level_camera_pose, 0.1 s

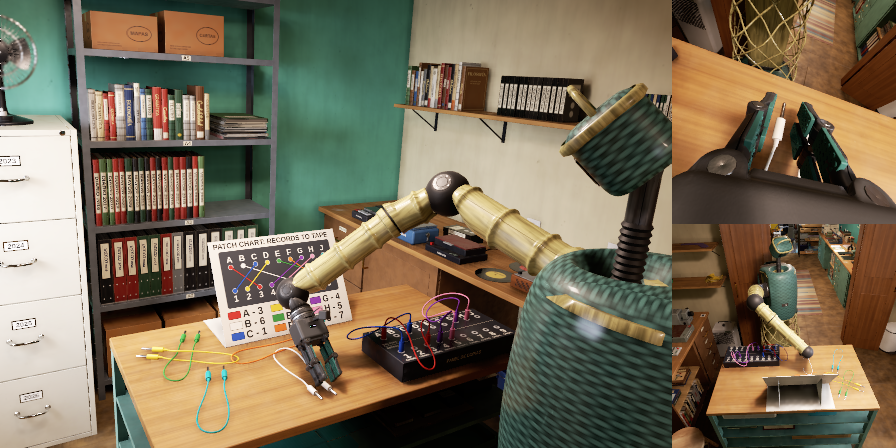R 15 715 1227, 43 63 -64, -83 -1 -56, 31. Camera 1575, 1 26 97, 100 -5 0
R504679557543563436417499444031

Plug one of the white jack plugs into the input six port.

R504680557
